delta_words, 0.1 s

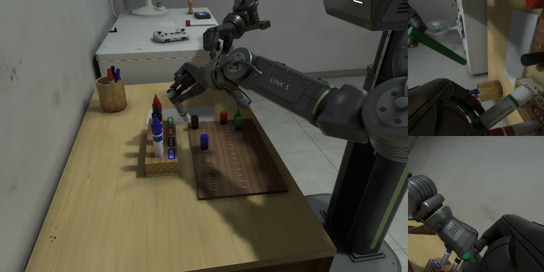R 26 247 743, -22 76 -61, -64 -58 -50, 2, tips 13 28 105, 14 49 106, 5 38 53, -9 36 47, -18 35 43. L -74 309 665, -82 57 -6, 18 15 -97, 16, tips 13 -25 105, 20 -54 105, 5 -53 105, -8 -36 47, -18 -34 43. Base. Camera 1195, -1 54 84, 100 1 0

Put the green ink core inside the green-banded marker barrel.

R left 58 up 43 away 16 tipnear 18 cw 14 tipright 13 close 2t501510497i501490497r500500500l501499501 L left 32 away 33 tipnear 10 ccw 10 tipleft 15 close 15t500490497i500504499m499506498r500500500l500500500 B500500500
